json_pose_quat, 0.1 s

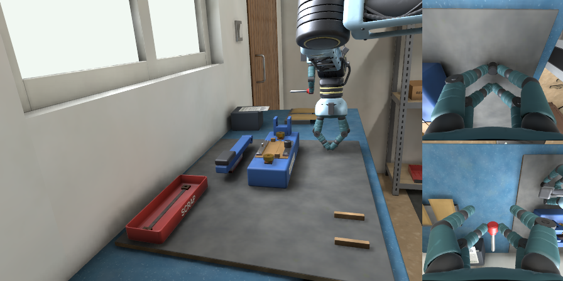R 483 -162 164, 0 0 -100, -24 97 0, 57, tips 19 -37 131, 19 37 131, -19 16 131, -19 -16 131. L 398 9 32, -3 10 -99, -97 -23 0, 11, tips 19 14 130, 19 -13 131, -19 -5 130, -19 4 130. Base. Camera 195 865 336, 56 -77 -30, -82 -56 -10
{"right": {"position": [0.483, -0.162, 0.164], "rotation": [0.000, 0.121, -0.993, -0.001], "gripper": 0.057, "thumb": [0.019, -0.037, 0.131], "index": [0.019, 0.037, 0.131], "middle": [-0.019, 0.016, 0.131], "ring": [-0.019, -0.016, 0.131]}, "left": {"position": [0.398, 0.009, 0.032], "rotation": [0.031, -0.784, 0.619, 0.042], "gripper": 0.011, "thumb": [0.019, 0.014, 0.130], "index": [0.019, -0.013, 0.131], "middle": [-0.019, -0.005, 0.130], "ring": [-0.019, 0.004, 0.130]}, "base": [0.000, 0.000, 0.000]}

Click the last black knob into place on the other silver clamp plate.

{"right": {"position": [0.483, -0.162, 0.165], "gripper": 0.058, "middle": [-0.019, -0.001, 0.124], "ring": [-0.019, 0.001, 0.124]}, "left": {"position": [0.398, 0.010, 0.047], "gripper": 0.000, "thumb": [0.019, -0.018, 0.109], "index": [0.019, 0.033, 0.092], "middle": [-0.019, 0.036, 0.090], "ring": [-0.019, -0.038, 0.089]}}
